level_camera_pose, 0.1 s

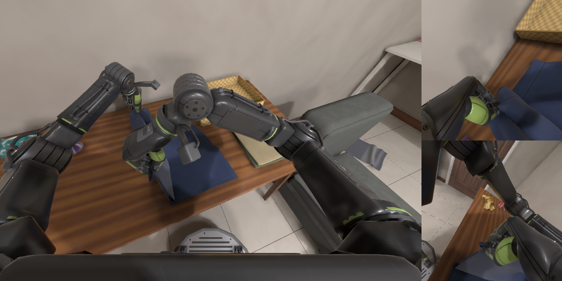R -154 344 176, -12 99 -6, -97 -13 -21, 0, tips 12 34 124, 22 47 125, 3 50 126, -13 48 122, -28 49 109. L -326 449 534, -21 97 -9, 18 -5 -98, 0, tips 16 -32 124, 21 -46 124, 4 -43 123, -12 -47 122, -28 -49 109. Base. Head 0 52. Camera 1351, 0 79 61, 100 0 0
R462586294488599494403487479000t500500500i500500500m500500500r500500500l500500500 L418612383479597491518495402000t500500500i500500500m500500500r500500500l500500500 B500500500 E500500

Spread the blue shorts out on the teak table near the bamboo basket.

R460586293487599493403486480001t509544476i496476486m503485491l500501500 L418612383477597490519494402000t505457477i497523487m502508495 E501500
